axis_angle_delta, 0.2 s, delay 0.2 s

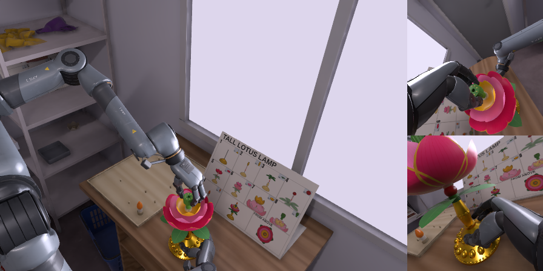R 514 -220 43, -3 91 -41, 97 12 19, 48, tips 22 17 124, 26 77 124, 6 85 125, -13 41 61. L 514 -201 243, 2 1 -100, -36 93 1, 29, tips 15 -25 124, 26 -69 125, 6 -70 125, -13 -42 57. Base. Camera 66 -761 1034, 53 60 -60, 77 -64 5

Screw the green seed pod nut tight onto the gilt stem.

right position: -0.1 0.0 -1.1; rotation: -0.50 0.87 -0.05 1.4; gripper: 3.3; thumb: -0.5 0.4 -0.1; index: 0.0 0.0 0.0; middle: 0.0 -0.8 -0.1; ring: 0.0 0.0 0.0
left position: 0.1 -0.1 -0.2; rotation: -0.12 0.18 0.98 2.3; gripper: 3.5; thumb: 0.1 0.3 0.0; index: 0.0 -0.3 0.0; middle: 0.0 -0.4 0.0; ring: 0.0 0.1 0.0
